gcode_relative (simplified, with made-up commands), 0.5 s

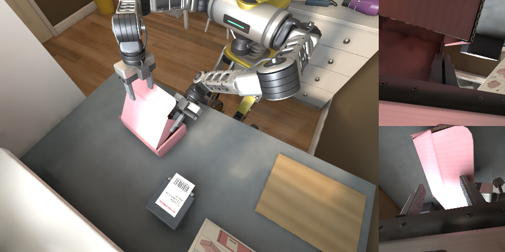R 532 -60 986, 14 1 -99, -99 -5 -14, 66. L 526 61 867, 92 7 -39, -10 99 -4, 2. Base. Camera 695 361 1459, -32 -38 -87, -70 71 -5

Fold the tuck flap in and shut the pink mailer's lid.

T1 G91 G1 X17.1 Y0.1 Z-52.6 A-0.5 B8.8 C-0.4 S66.0
T2 G91 G1 X0.0 Y0.0 Z0.0 A0.0 B0.0 C0.0 S0.1
